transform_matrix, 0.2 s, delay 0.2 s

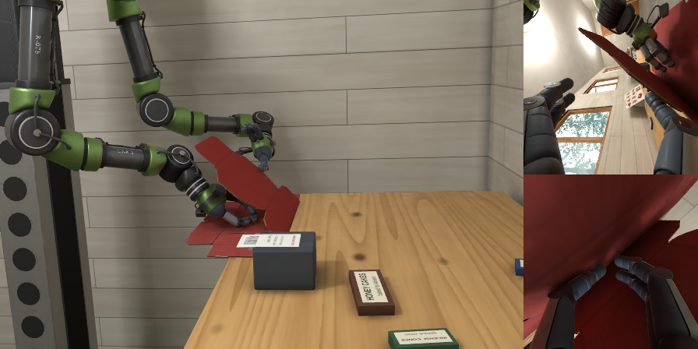R 459 -22 805, 79 43 -43, -9 78 62, 12, tips 0 -15 145, 12 14 146, -12 14 146. L 445 164 947, -6 -99 14, 31 -15 -94, 101, tips 0 59 146, 12 -59 147, -12 -59 147. Base. Camera 673 -1435 1187, -13 97 -19, 99 12 -4
right matrix: -0.605 -0.086 0.791 0.459 0.453 0.780 0.432 -0.022 -0.654 0.620 -0.433 0.805; gripper: 0.012; thumb: 0.000 -0.015 0.145; index: 0.012 0.014 0.146; middle: -0.012 0.014 0.146
left matrix: -0.950 0.307 -0.056 0.445 0.009 -0.154 -0.988 0.164 -0.312 -0.939 0.143 0.947; gripper: 0.101; thumb: 0.000 0.059 0.146; index: 0.012 -0.059 0.147; middle: -0.012 -0.059 0.147
base: 0.000 0.000 0.000

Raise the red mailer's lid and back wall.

right matrix: -0.618 -0.074 0.783 0.459 0.454 0.779 0.432 -0.025 -0.642 0.623 -0.448 0.792; gripper: 0.045; thumb: 0.000 -0.048 0.149; index: 0.012 0.014 0.147; middle: -0.012 0.014 0.147
left matrix: -0.951 0.304 -0.056 0.449 0.008 -0.154 -0.988 0.163 -0.309 -0.940 0.144 0.946; thumb: 0.000 0.060 0.146; index: 0.012 -0.059 0.146; middle: -0.012 -0.059 0.146
